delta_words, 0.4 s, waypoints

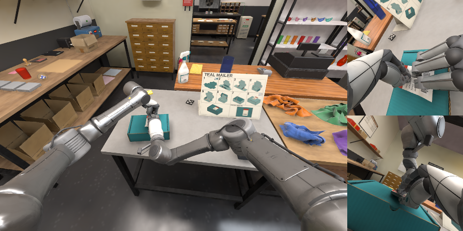R -130 561 544, -24 61 76, -4 -79 62, 21, tips 15 29 134, 25 67 135, 6 66 135, -11 66 131. L -132 576 607, -12 99 -11, -71 -17 -68, 0, tips 17 -42 134, 24 -50 134, 6 -51 134, -11 -55 131. Base. Head 3 42. Camera 665, 0 68 74, 100 0 0

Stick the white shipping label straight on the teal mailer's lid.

R up 4 away 5 tipaway 0 close 1t500501501i500500500r500500500 L left 3 down 19 near 5 tipnear 1t502482493i499505498m500501500r500499500 B500500500
